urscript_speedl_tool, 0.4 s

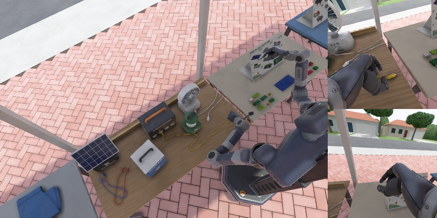R 620 1058 977, -57 80 15, -10 -25 96, 0, tips 15 35 125, 16 58 125, 6 43 74, -10 40 66, -22 39 60. L 422 1379 659, 37 89 26, 58 0 -82, 10, tips 18 -29 106, 17 -65 108, 6 -43 74, -10 -40 66, -21 -39 59. Base. Camera 1426, -11 87 49, 99 13 0

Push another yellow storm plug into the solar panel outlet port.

speedl(in_tool([0.000, 0.000, 0.000, 0.00, 0.00, 0.00]), a=5) # right
rq_move(253) # right
set_thumb([0.000, 0.000, 0.000]) # right
set_index([0.000, 0.000, 0.000]) # right
set_middle([0.000, 0.000, 0.000]) # right
set_ring([0.000, 0.000, 0.000]) # right
set_little([0.000, 0.000, 0.000]) # right
speedl(in_tool([0.007, 0.001, 0.097, 0.02, 0.00, -0.05]), a=5) # left
rq_move(228) # left
set_thumb([0.000, 0.000, 0.000]) # left
set_index([0.000, 0.000, 0.000]) # left
set_middle([0.000, 0.000, 0.000]) # left
set_ring([0.000, 0.000, 0.000]) # left
set_little([0.000, 0.000, 0.000]) # left
set_base([0.000, 0.000, 0.000])
